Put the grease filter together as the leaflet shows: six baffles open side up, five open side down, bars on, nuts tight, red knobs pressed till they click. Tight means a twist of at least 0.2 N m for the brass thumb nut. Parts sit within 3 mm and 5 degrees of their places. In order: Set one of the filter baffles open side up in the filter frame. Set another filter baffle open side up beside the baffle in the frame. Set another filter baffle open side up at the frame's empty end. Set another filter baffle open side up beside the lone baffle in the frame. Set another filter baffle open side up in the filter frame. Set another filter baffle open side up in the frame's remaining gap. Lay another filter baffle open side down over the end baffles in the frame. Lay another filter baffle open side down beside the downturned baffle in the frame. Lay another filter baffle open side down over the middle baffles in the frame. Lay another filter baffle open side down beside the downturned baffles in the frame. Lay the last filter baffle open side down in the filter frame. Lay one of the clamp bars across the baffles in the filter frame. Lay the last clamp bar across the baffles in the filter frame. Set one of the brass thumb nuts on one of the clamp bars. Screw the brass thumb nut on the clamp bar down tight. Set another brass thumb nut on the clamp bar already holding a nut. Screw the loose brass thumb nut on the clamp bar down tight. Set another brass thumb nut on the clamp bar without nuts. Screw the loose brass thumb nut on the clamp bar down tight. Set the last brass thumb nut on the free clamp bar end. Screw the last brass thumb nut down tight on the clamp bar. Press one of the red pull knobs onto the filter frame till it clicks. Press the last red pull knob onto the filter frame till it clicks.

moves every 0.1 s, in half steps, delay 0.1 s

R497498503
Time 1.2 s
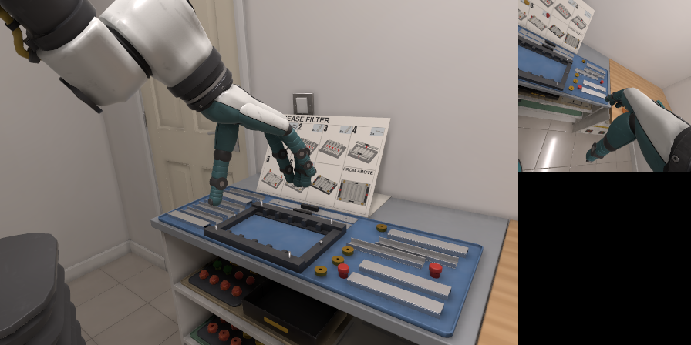C517 R497538351500600500587500549096t515488623i521606624m504606625r487607622l472604602e438446281

hold
Ri501500500r500489501l500498501
R499496501i502500500m501500500r500458494l502476507
Ri502500500m502500500r502437467l506446496
Rm502500500r503451448l507440468
Rl505463455
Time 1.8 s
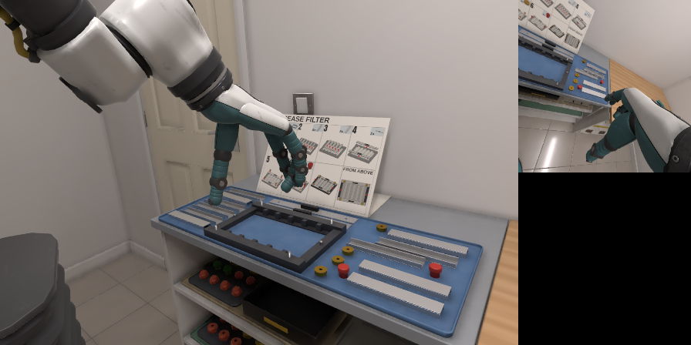C517 R497538351500600500587500549096t515488623i523605624m506606625r489542589l477548596e437446281

Rl501490466
hold
Rt500501500i500499500m500499500r500501495l500501494
Rt500512501i500485501m500488500
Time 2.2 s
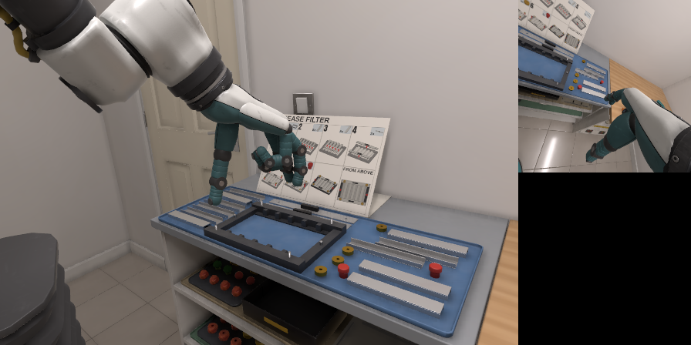C517 R497538351500600500587500549096t515488623i523605624m506606625r490540569l478538562e437446281

R499494501t500512501
Rt500514501i501488500m500488500r500500499
R496494501t500513500i501489500m500488500
Rt500513500i500488500m500488500
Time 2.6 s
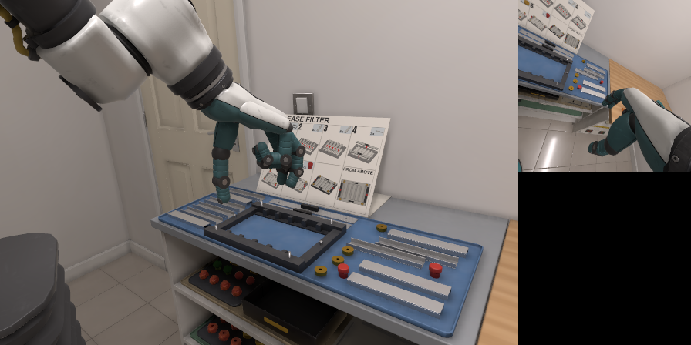C517 R497537351500600500587500549068t515505625i524587625m506590625r490540566l479539560e437446281

Rt500513500i500488500m500488500
Rt500511500i500488500m500488500
Rt500510500i500488500m500488500
Rt500509500i500488500m500488500
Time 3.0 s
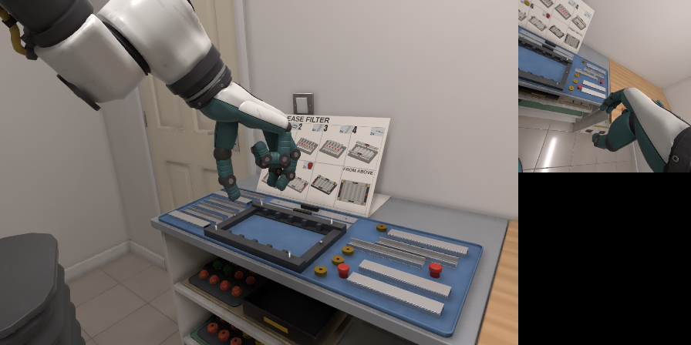C517 R497537351500600500587500549041t515518624i524573625m506576625r490540566l479539560e437446281

R499494501t500509500i500488500m500488500
R499482501t500510500i500494500m500488500e503492492
R499466501501500499500t500510500i500495500m500494500e503476489
R497450503t500504500m500496500e497460492
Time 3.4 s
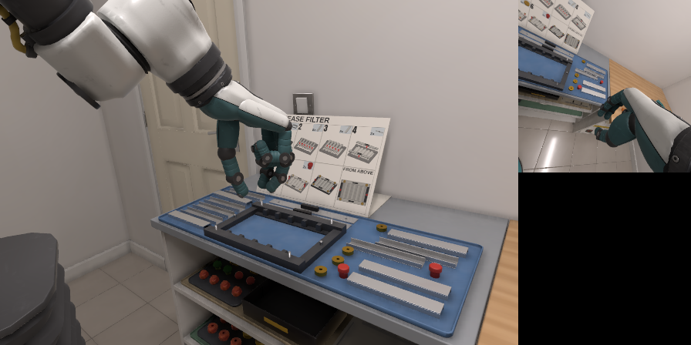C517 R497534351500600501587499549014t515531625i524560626m506560626r490540566l479539560e436443281

R494438500501500499500e487454493
R494436500500500497500t500504499i499497499m500496499r500500499l500500499e487454490
R494444500t500502500i499500500m500499500r499500500l501500500e494458489
R496450501t500502500r500500501e500460489
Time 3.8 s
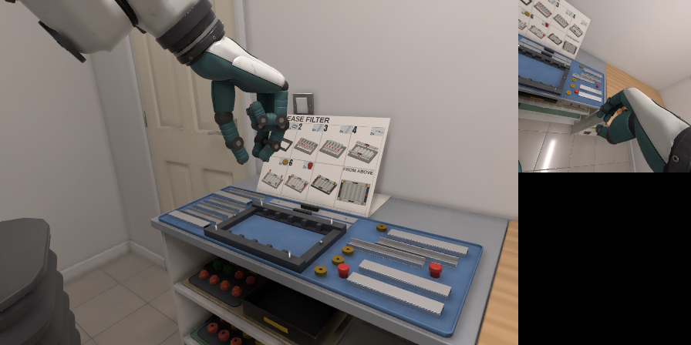C517 R497523350502600501587498549008t515535624i523557625m506557625r490540566l479539559e433432281

R499448501501500499500i500501500m500501500r500500501e500460489
R499448501e499460490
R496452501e501462490
R496462501e510466487
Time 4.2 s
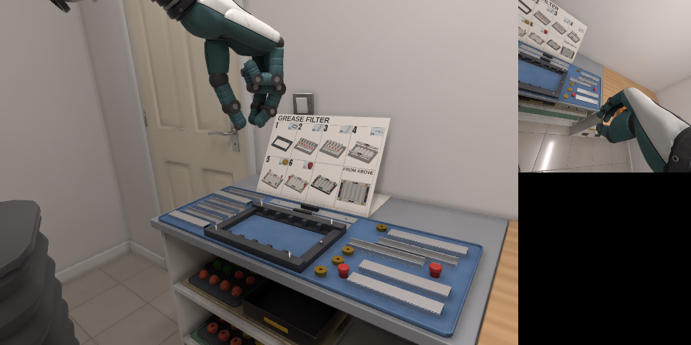C517 R496512350503600502587497549008t515535624i523558625m506558625r490540567l479539560e432423280

R497478503e517482486
hold
hold
hold
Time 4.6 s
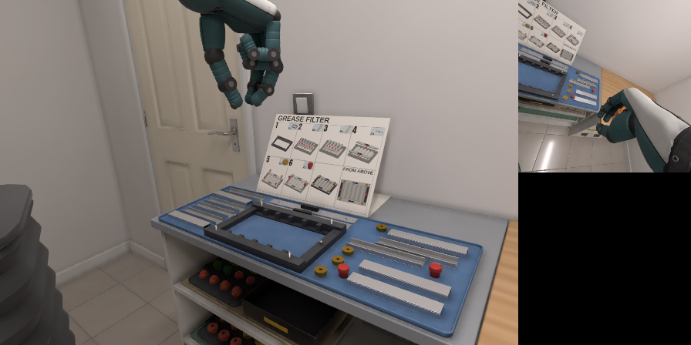C517 R496509350502600502587497549008t515535624i523558625m506558625r490540567l479539560e434420278

hold
hold
B501500503
B506500513
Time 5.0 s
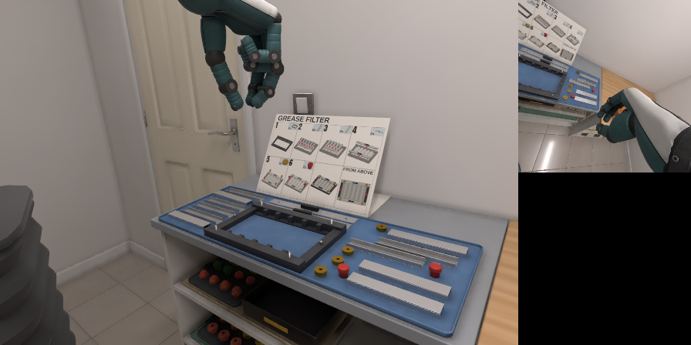C517 R496509350503600502587497549008t515535624i523558625m506558625r490540567l479539560e434420279

B512499527
B519499542
B524500554
B529500564
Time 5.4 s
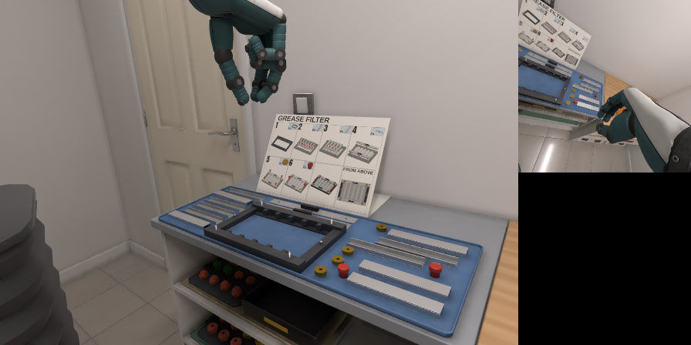C517 R500508363503600503582496557008t515535624i523558625m506558625r490540567l479539560e448420290

B532500571
B533500574
B533500574
B532500573
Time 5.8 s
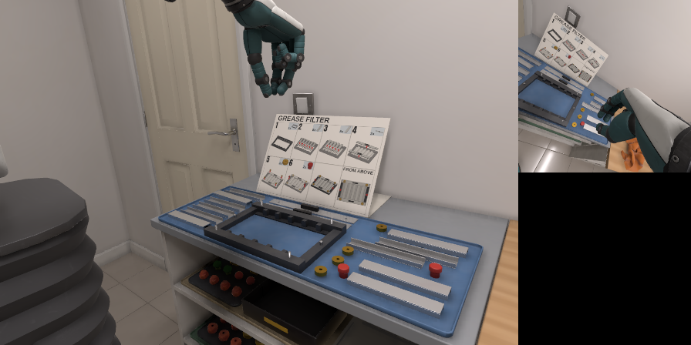C517 R506509397502600503569497573008t515535624i523558625m506558625r490540567l479539560e470420314

B530500567
B526500559
B521500546
B515500534
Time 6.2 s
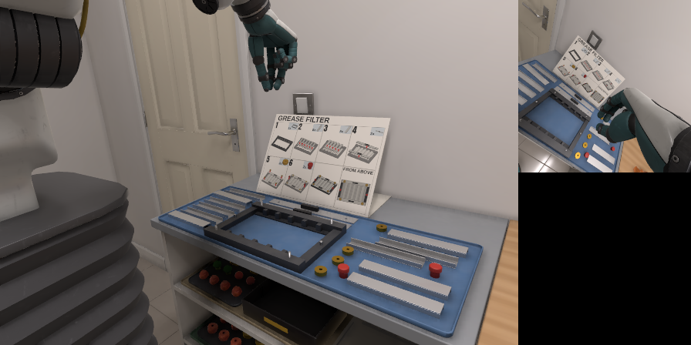C517 R506509428501600503554497584008t515535624i523558625m506558625r490540567l479539560e484420337

B509500519
hold
hold
hold
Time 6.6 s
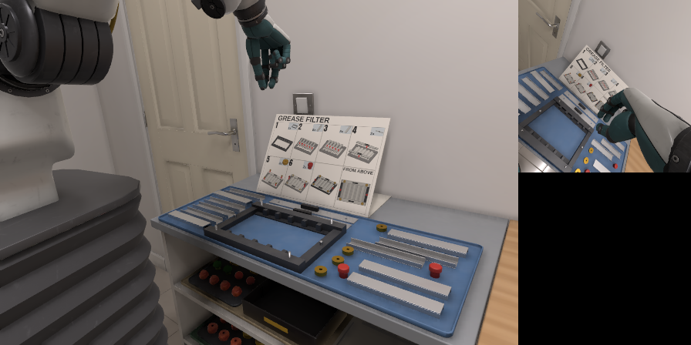C517 R504508435501600503549497587008t515535624i523558625m506558625r490540567l479539560e487420341

hold
hold
hold
hold
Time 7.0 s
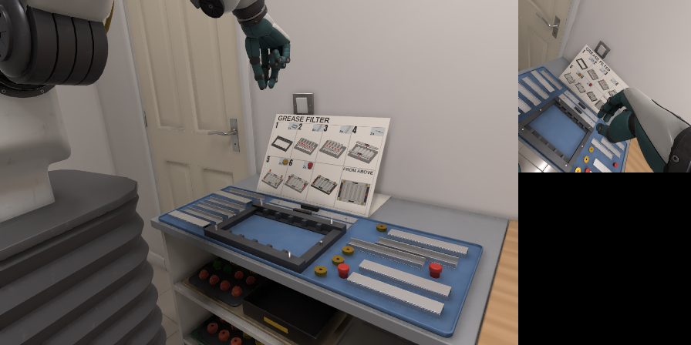C517 R504509435501600503550497587008t515535624i523558625m506558625r490540567l479539560e487420342

hold
hold
hold
hold
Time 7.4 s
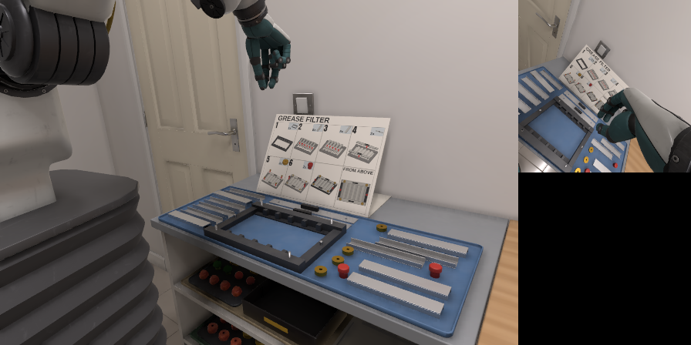C517 R504509435501600503550497587008t515535624i523558625m506558625r490540567l479539560e487420342

R500494503
R506490506503500500500
R510486507506500500500
R514484506507500499500
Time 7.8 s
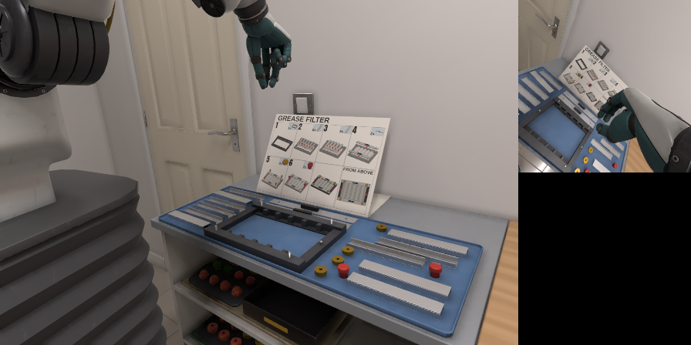C517 R505507436501600505550495587008t515535624i523558625m506558625r490540567l479539560e488421340

R518480507508500497500
R523476509511500497500
R525472509513500499500
R533470507513500499500
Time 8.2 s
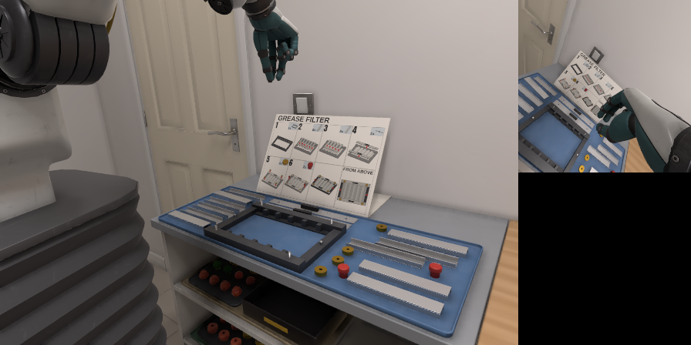C517 R511503437502599513549488586008t515535624i523558625m506558625r490540567l479539560e493426335

R537468506514500497500
R542466506517500497500
R545468503517502497500
R551468500517504497500
